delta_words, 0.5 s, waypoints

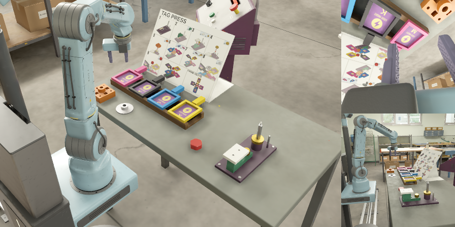R -182 733 1281, 0 99 12, -100 1 -6, 50. Base. Camera 952, 0 62 79, 100 0 0

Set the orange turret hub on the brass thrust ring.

R left 83 down 54 away 50 tipnear 4 ccw 6 B500500500
